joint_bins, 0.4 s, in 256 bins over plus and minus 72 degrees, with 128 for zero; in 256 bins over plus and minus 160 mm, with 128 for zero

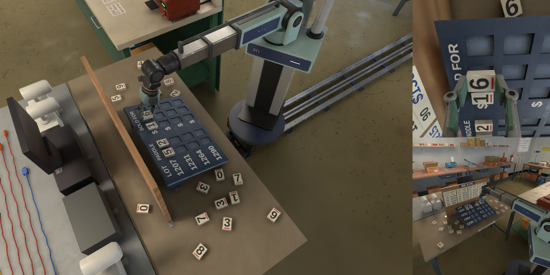R joints 28 92 123 123 -2 -75 94, 732 -368 134, 26 -17 -95, -81 51 -31, 46. Torso joints 682. Base. Camera 1271 192 1100, -47 -23 -85, -44 90 0

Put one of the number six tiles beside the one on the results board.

128 126 130 130 128 130 128 96 128 128 128 128
